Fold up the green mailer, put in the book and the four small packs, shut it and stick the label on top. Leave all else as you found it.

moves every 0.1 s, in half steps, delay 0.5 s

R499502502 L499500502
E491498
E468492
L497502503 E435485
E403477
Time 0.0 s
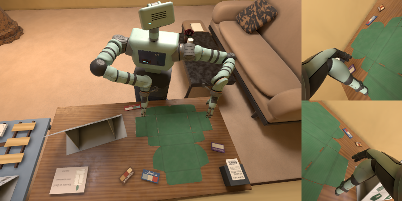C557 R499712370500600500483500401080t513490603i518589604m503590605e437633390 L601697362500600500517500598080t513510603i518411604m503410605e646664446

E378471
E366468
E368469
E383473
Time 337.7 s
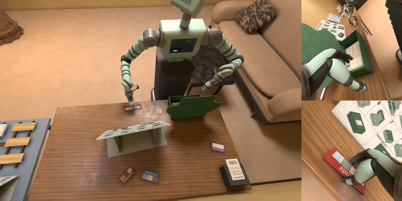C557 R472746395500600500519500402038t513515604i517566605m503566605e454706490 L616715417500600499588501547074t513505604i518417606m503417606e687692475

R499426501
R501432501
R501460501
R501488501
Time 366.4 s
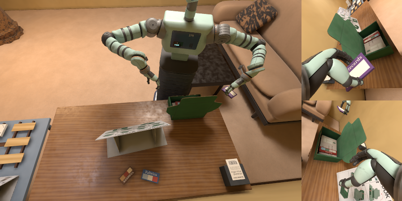C557 R512673395500600500585500447054t513506605i518572605m503572606e439635457 L645689395500600499583501556051t512492604i518428605m503428605e701649470

E497507
E487530
E474561
E462588
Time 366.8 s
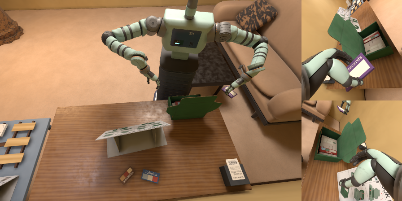C557 R511674395500600501585501447054t513506605i518572605m503572606e439635457 L645689395500600499583501556051t512492604i518428605m503428605e701648470

E457599
E461589
E474561
hold
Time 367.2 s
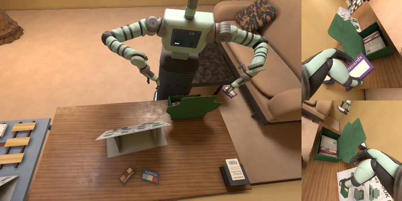C557 R511673395500600501585501447054t513506605i518572605m503572606e439635457 L645689395500600499583501556051t512492604i518428605m503428605e701648470

hold
Lt504461489
hold
hold
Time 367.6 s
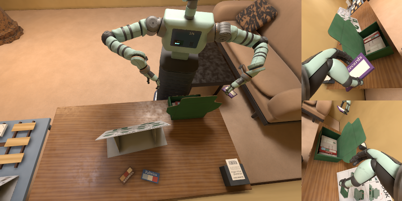C557 R511673395500600501585501447054t513506605i518572605m503572606e439635457 L645689395500600499583501556051t512492604i518428605m503428605e701648470

L498500502
hold
Le494528501
Le480568499
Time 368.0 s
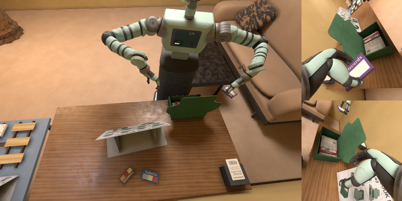C557 R511673395500600501585501447054t513506605i518572605m503572606e439635457 L645689395500600499583501556051t512492604i518428605m503428605e701648470

Le472582498
Le465582493
Le460578486
Le456572482
Lt505461489e468546485
hold
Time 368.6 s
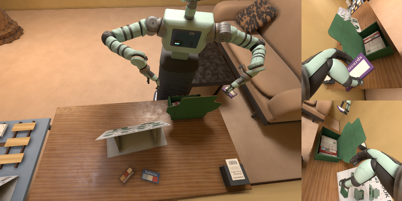C557 R511673395500600501585501447054t513506605i518572605m503572606e439635457 L645689395500600499583501556051t512492604i518428605m503428605e697661470

hold
hold
hold
L460522500500510500500e487514478
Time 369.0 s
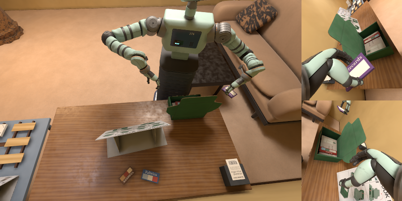C557 R511673395500600501585501447054t513506605i518572605m503572606e439635457 L645689395499600499583501556051t512492604i518428605m503428605e688677468

L420542497500522500500e471530460
L406546497500526498500e464534455
L406546497500526500500e458534456
L405548499500524502500e454534457
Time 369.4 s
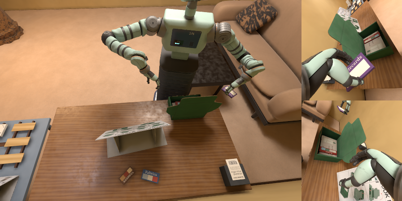C557 R511673395500600501585501447054t513506605i518572605m503572606e439635457 L645689395500600499583501556051t513492605i518428605m503428605e688677468

L405548499500524500500e450534456
L407546499500526500500e443534458
L407548499498526502500
L411556498498524502500
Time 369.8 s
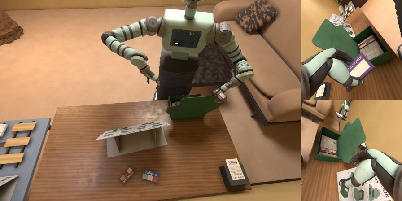C557 R511673395500600501585501447054t513506605i518572605m503572606e439635457 L626699394500600500592500540051t513492605i518428605m503428605e679685459

L424564497500520502500
L452580499500512500500e444530508
L480596501498506500500e453530530
L495594503e467524534
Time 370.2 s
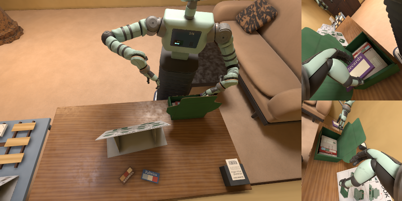C557 R511673395500600501585501447054t513506605i518572605m503572606e439635457 L605709393500600500598500521051t513492605i518428605m503428605e666693451

L502582502e476516527
L502564502e481510518
L502546502
L502526502
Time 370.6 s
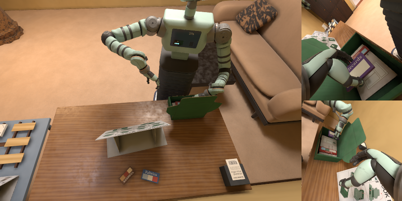C557 R511673395500600501585501447054t513506605i518572605m503572606e439635457 L593727392500600500599500511051t513492605i518428605m503428605e654700452

hold
hold
Lt501469493i500521497m500510498
Lt500489500i500507500m500503500
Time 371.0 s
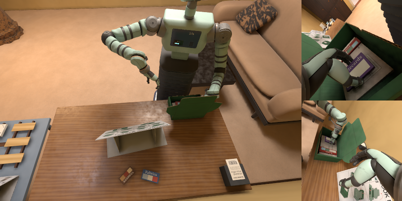C557 R511673395500600501585501447054t513506605i518572605m503572606e439635457 L593741393500600500599500510051t513492605i518428605m503428605e649702457

Lt500501500i500499500m500499500
Lt500501500
Lt501501500i500498500m500498500
Lt500501500i500498500m500497500
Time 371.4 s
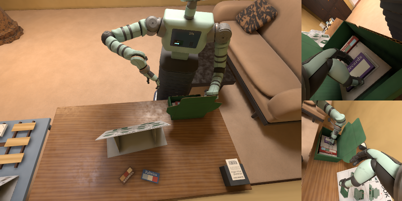C557 R511673395500600501585501447054t513506605i518572605m503572606e439635457 L593742393500600499599500511052t513493605i518428605m503428605e649703457

Lt500505499i500494500m500493500
Lt500509499i500491500m500488500
Lt500506500i500494500m501488500
Lt500502501i500498500m501490500
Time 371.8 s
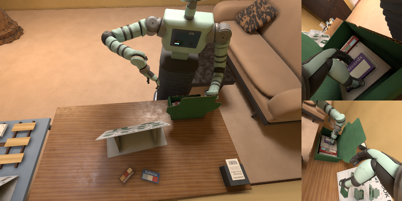C557 R511673395500600501585501447054t513506605i518572605m503572606e439635457 L593742393500600499599500511056t513496605i518427605m503427605e649703457

L502498500t500498501i500502500
L502466500i500503500
L500434500i500502500m500504500
L500422502m500507500e522486473
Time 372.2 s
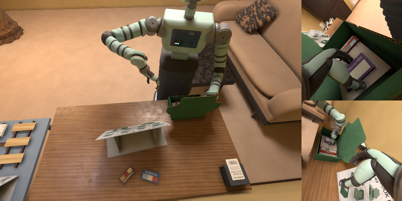C557 R511673395500600501585501447054t513506605i518572605m503572606e439635457 L593742393500600499599500511073t513503604i518418605m503416605e649703457

L501420504m500508500e525482469
L506420513502496502500m500506500e532480472
L512424526502492502500e536480485
L523458554502484500500e538490534
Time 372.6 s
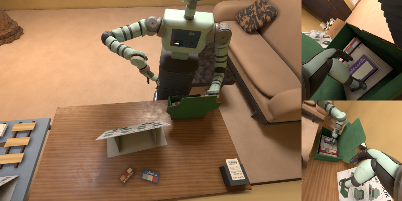C557 R511673395500600501585501447054t513506605i518572605m503572606e439635457 L593732393500600499599500511071t513501605i518421606m504413605e652701455

L530492575500478500500e532500575
L521504553500486500500e518502557
L507504519
hold
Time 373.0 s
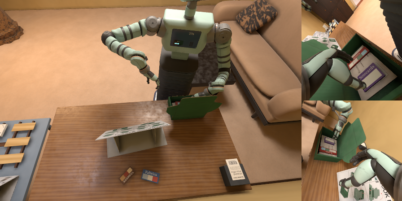C557 R511673395500600501585501447054t513506605i518572605m503572606e439635457 L595715397500600499599500516067t513501605i518421606m504420605e658698451

hold
hold
hold
L503502505
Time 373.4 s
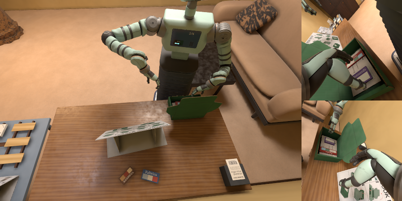C557 R511673395500600500585500447054t513506605i518572605m503572606e439635457 L598715406500600499597500524067t513501605i518421606m504421605e662698463

hold
hold
hold
hold
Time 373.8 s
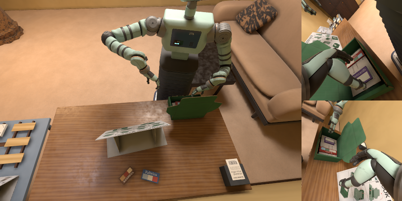C557 R511673395500600501585501447054t513506605i518572605m503572606e439635457 L598715405500600499597500524067t513501605i518421606m504421605e662698463

B499497505
B497491516
B496485527
B495480538
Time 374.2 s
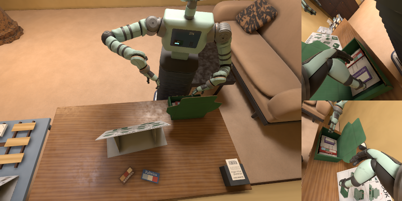C557 R511673395500600501585501447054t513506605i518572605m503572606e439635457 L598715406500600499597500524067t513501605i518421606m504421605e662698463

B493475548
B492470556
L499502502500498500500 B491466563
B490463569
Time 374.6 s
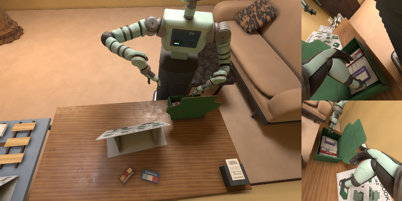C557 R513673394499600501587501451054t513506605i518572605m503572606e437635452 L600715409500600499596501528067t513501605i518421606m504421605e660698469

B490460573
B490459576
B490459576
L498502499 B491460575
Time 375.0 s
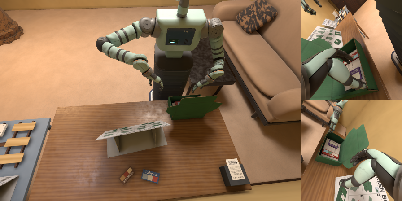C557 R517673391499600500594501466054t513506605i518572605m503572606e433635436 L600715420500600499589500545067t513501605i518421606m504421605e649698490

B491462572
B491464567
B492467560
B492472553
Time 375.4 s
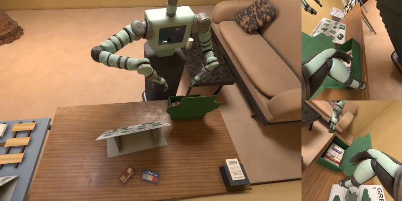C557 R523673388499600500599501489054t513506605i518572605m503572606e432635412 L597715436500600499576500564067t513501605i518421606m504421605e629698515

B493477544
B495482533
B497488523
B498494511
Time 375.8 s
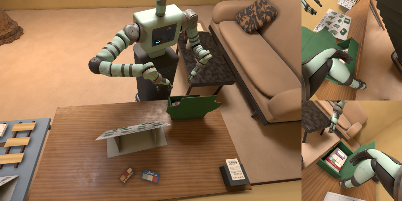C557 R529673386499600500600500510054t513506605i518572605m503572606e435635391 L592715448500600499561500579067t513501605i518421606m504421605e607698532

hold
hold
hold
hold
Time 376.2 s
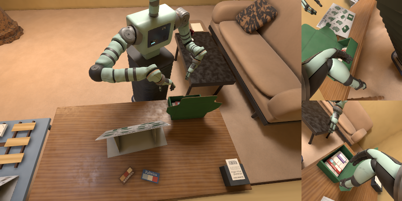C557 R532673386500600500598500521054t513506605i518572605m503572606e439635380 L588715454500600500552500585067t513501605i518421606m504421605e594698540

hold
hold
hold
hold
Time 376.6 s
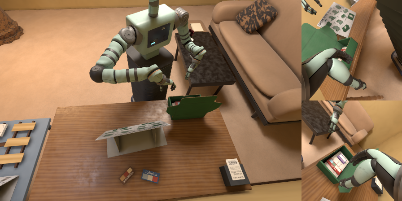C557 R533673386499600500598501521054t513506605i518572605m503572606e438635380 L588715455500600500552500585067t513501605i518421606m504421605e593698540

E498499
E484497
E459493
E427488
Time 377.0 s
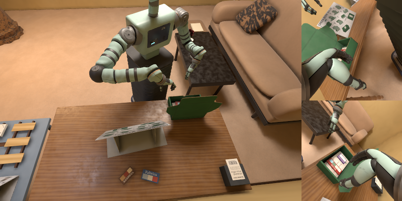C557 R533673386499600500598501521054t513506605i518572605m503572606e438635380 L588715454500600500552500585067t513501605i518421606m504421605e593698540

E397483
E372478
E355475
E346474
E347474
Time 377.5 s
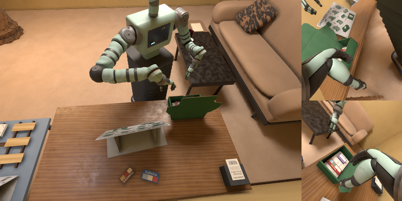C557 R533673386499600500598501521054t513506605i518572605m503572606e438635380 L588715454500600500552500585067t513501605i518421606m504421605e593698540

E357476
E375479
E401483
E433489
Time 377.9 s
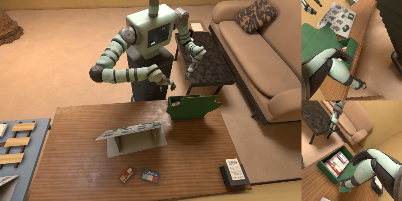C557 R533673386499600500598501521054t513506605i518572605m503572606e438635380 L588715454500600500552500585067t513501605i518421606m504421605e593698540

hold
hold
hold
hold
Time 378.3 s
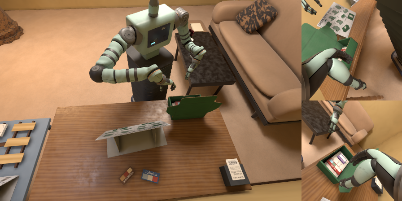C557 R533673386499600500598501521054t513506605i518572605m503572606e438635380 L588715454500600500552500585067t513501605i518421606m504421605e593698540

hold
hold
hold
Re504510500
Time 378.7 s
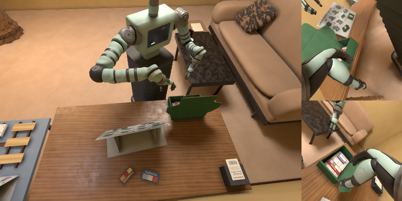C557 R533673386499600500598501521054t513506605i518572605m503572606e438635380 L588715454500600500552500585067t513501605i518421606m504421605e593698540

Re507544503
Re513572506
R499502503e520582509
Re529584513
Re536582518
Re544580522
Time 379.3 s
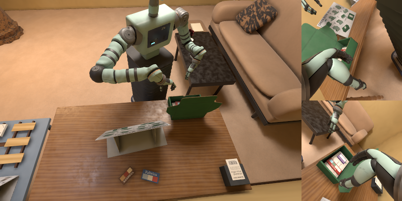C557 R533673386499600500598501521054t513506605i518572605m503572606e439640380 L588715455500600500552500585067t513501605i518421606m504421605e593698540

Re542562519
hold
hold
hold
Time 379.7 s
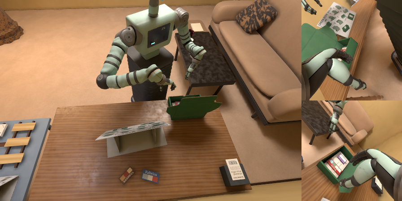C557 R533673386500600501598500521053t513506605i518572605m503572606e444659384 L588715454500600500552500585067t513501605i518421606m504421605e593698540

R480500468503514505500i500498500m500498500
R460500433505528509500t500503500i500495500m500495500e471474494
R453500423506532510500e469474495
R453500423506532510500t500503500e473470493
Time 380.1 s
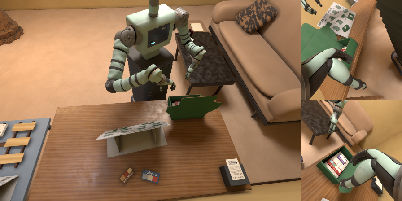C557 R533673386500600500598500521053t513506605i518572605m503572606e449668387 L588715455500600500552500585067t513501605i518421606m504421605e593698540

R455500422505534511500t500499500i500499500e477468493
R456500424505534511500t501508499i500494499m500496499e481468493
R454500425506532510500t500501500i500499500m500500499e486468492
R454500425506532510500t500506499i500497500m500498499e490470492
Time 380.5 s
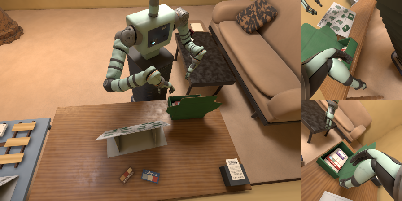C557 R527673376495600504600504507049t513507605i518569605m503570606e444664386 L588715455500600500552500585067t513501605i518421606m504421605e593698540

R453500423505532511500t500499500i500503500m500502500e495468489
R454500425505532511500t500499500i500502500e502470487
R457500430505534511500
R462500434505534511500
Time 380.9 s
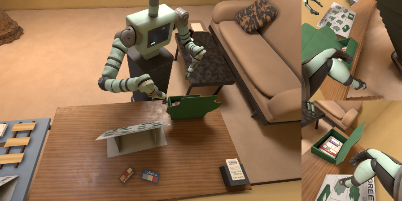C557 R517673359489599511598513483041t513511605i518565605m503566605e440658385 L588715454500600500552500585067t513501605i518421606m504421605e593698540

R464502440505532511500
R469504449505532511500
R471504457505532511500
R473504460503532512500
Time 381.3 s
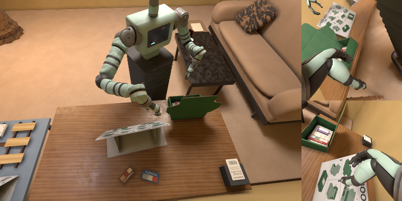C557 R507673342485597520589522460042t513512604i518567605m503567605e440652383 L588715454500600500552500585067t513501605i518421606m504421605e593698540

R477506465505534511500
R479506469503534510500
R481506472503532510500
R482506474505532511500
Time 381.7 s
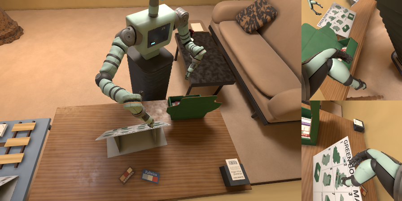C557 R498673328483594530572533439043t513511604i518567605m503568605e442647380 L588715454500600500552500585067t513501605i518421606m504421605e593698540

R482506474506532513500
R482508474505532511500
R481508472505532511500
R481506476505530511500
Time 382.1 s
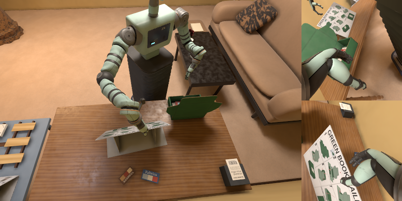C557 R493674320485591538551540424043t513511604i518567605m503568605e446644378 L588715454500600500552500585067t513501605i518421606m504421605e593698540

R490502487501518506500
hold
hold
hold
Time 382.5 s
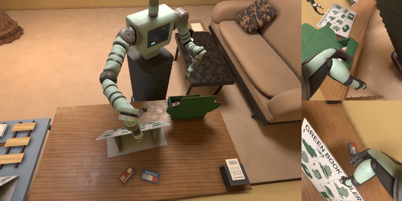C557 R489675314487588546530547417043t513511604i518567605m503568605e453640376 L588715454500600500552500585067t513501605i518421606m504421605e593698540

R499502503
R500504504
R500514512
R495526519
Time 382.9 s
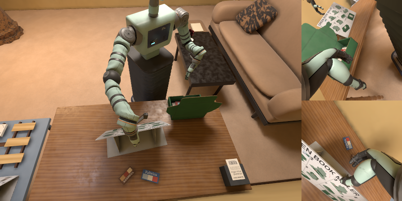C557 R487676312489587549519550415043t513511604i518567605m503568605e455639375 L588715454500600500552500585067t513501605i518421606m504421605e593698540

R495532522
R495532522
R496532524
R496530521
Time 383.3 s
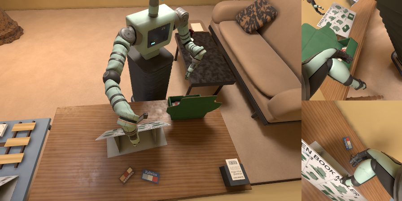C557 R487676312489587548519549415043t513511604i518567605m503568605e454640376 L588715454500600500552500585067t513501605i518421606m504421605e593698540

R497520514
hold
hold
hold
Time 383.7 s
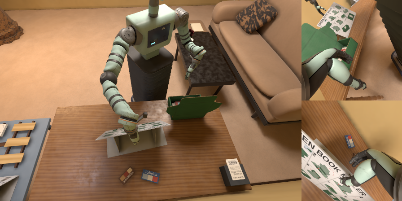C557 R486683316489587548519549415043t513511604i518567605m503568605e448645378 L588715454500600500552500585067t513501605i518421606m504421605e593698540

hold
hold
R500498504
hold
